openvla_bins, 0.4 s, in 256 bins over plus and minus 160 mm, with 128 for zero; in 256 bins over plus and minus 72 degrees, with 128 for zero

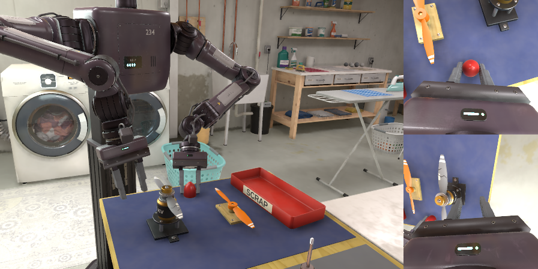R -165 133 774, 20 96 18, -84 27 -48, 42. L -37 176 1022, 1 96 -30, -100 0 -6, 38. Camera 1366, 3 -95 -31

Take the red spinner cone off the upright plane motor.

168 117 148 135 109 139 98 128 128 128 128 128 128 1
